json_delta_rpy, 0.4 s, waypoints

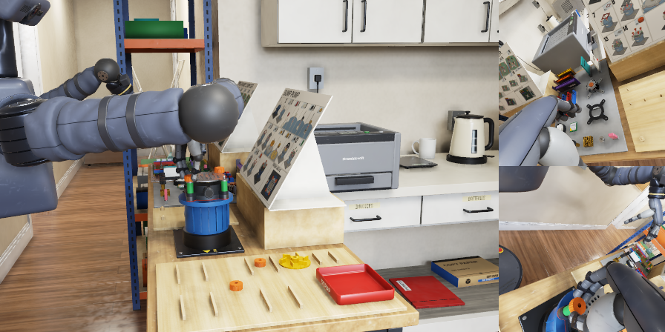R 422 -106 193, 0 4 -100, -21 98 4, 18, tips 15 30 124, 23 63 125, 6 63 125, -10 43 56, -22 41 51. L 471 304 240, 0 0 -100, -100 0 0, 96, tips 15 12 123, 21 -106 124, 4 -106 125, -13 -107 122, -28 -104 102. Base. Camera -62 -1149 446, 52 83 -20, 85 -53 -1

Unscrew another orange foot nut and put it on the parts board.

{"right": {"position": {"x": 1.2, "y": 0.8, "z": 0.9}, "rotation": {"roll": -0.1, "pitch": 0.0, "yaw": 52.9}, "grip": 0.04, "thumb": {"thumb_x": -0.5, "thumb_y": 11.8, "thumb_z": -3.8}, "index": {"index_x": -0.6, "index_y": -4.5, "index_z": -1.8}, "middle": {"middle_x": 0.0, "middle_y": -6.8, "middle_z": -2.7}, "ring": {"ring_x": -0.1, "ring_y": 0.3, "ring_z": -0.2}, "little": {"little_x": 0.4, "little_y": 0.0, "little_z": 0.0}}, "left": {"position": {"x": 0.3, "y": 0.5, "z": -0.2}, "rotation": {"roll": -0.1, "pitch": 0.0, "yaw": 0.0}}, "base": {"forward": 0.0, "left": 0.1, "turn_left": 0.0}}
